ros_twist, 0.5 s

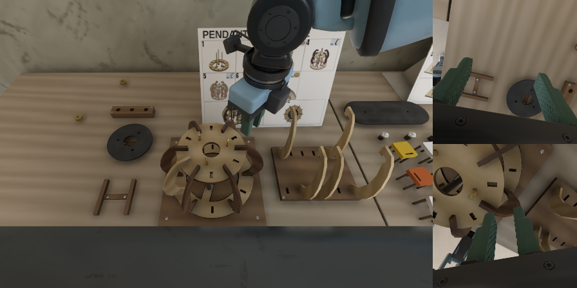R 427 -72 221, 0 1 -100, 73 -68 -1, 22. L 394 426 279, -2 21 -98, 100 5 -1, 76. Base. Head 0 57. Camera 177 0 533, 54 0 -84, 0 -100 0

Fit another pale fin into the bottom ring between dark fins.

right_twist: {linear: {x: 0.091, y: -0.213, z: -0.022}, angular: {x: 0.00, y: 0.01, z: -1.46}}
right_gripper: {position: 0.022}
left_twist: {linear: {x: 0.000, y: 0.000, z: 0.000}, angular: {x: 0.00, y: 0.00, z: 0.00}}
left_gripper: {position: 0.076}
cmd_vel: {linear: {x: 0.000, y: 0.000}, angular: {z: 0.000}}
head: {pan: 0.00, tilt: 0.00}
